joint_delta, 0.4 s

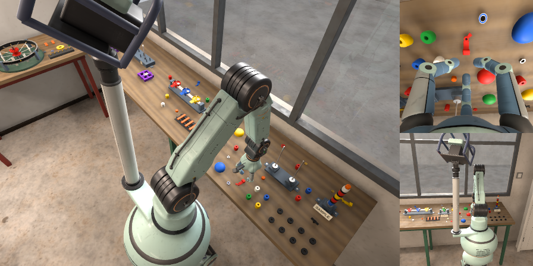R joints 5 29 130 2 15 -60, 356 -33 59, 1 0 -100, 61 80 0, 32, tips 0 -24 147, 21 12 146, -21 12 146. Torso joints 301. Base. Camera -180 -307 1021, 42 49 -76, 76 -65 0

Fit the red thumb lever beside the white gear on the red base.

R499540518514442481500t500499500i500500500m500500500 B500500500
